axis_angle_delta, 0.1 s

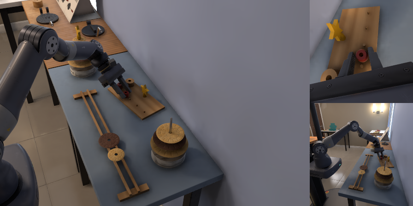R 600 278 908, 39 -59 -71, -83 -56 0, 33. Base. Camera 240 -704 1745, 35 68 -65, 90 -43 3

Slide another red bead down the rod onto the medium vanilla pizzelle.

position: 0.0 0.0 0.0; rotation: 0.92 -0.29 0.25 0.1; gripper: 2.0
base: 0.0 0.0 0.0
